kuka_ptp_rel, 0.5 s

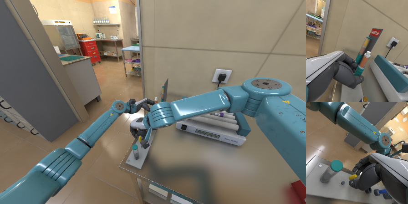R joints 103 28 -103 117 54 -57 62, 464 -4 36, 1 0 -100, 76 65 1, 24, tips 15 27 124, 24 66 125, 7 66 125. L joints 64 3 -47 56 -91 42 -160, 618 -118 59, -28 -86 -42, -95 31 0, 11, tips 16 -33 123, 21 -57 125, 5 -62 125. Torso joints 259. Base. Head -10 36. Camera 173 -16 449, 79 -14 -59, -17 -99 0

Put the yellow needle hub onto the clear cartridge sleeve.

R: PTP_REL {A1 -0.63, A2 -0.11, A3 -0.19, A4 -0.29, A5 -0.71, A6 0.18, A7 0.07}
R: GRIP(16.3)
R: SET_thumb({thumb_x 0.1, thumb_y 4.6, thumb_z -0.3})
R: SET_index({index_x 0.2, index_y -4.3, index_z -0.8})
R: SET_middle({middle_x 0.1, middle_y -4.6, middle_z -0.1})
L: PTP_REL {A1 -0.01, A2 0.02, A3 0.04, A4 -0.01, A5 0.05, A6 0.03, A7 -0.06}
L: GRIP(0.1)
